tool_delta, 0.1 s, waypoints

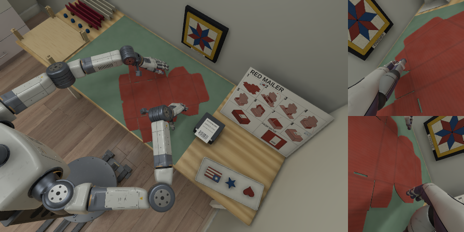R 64 967 397, 33 92 -20, 34 9 94, 96, tips 15 -12 123, 21 106 124, 4 106 125, -13 107 122, -28 104 102. L -82 996 681, 0 100 0, -93 0 -38, 29, tips 55 -104 75, 27 -144 97, 4 -153 102, -18 -145 97, -40 -121 88. Base. Camera 1837, 5 92 39, 100 -5 0

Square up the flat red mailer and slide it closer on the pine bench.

R500500500t500500500r500500500 L499501500500500500501t500500500i500500500m500500500r500501500l500497497 B500500500
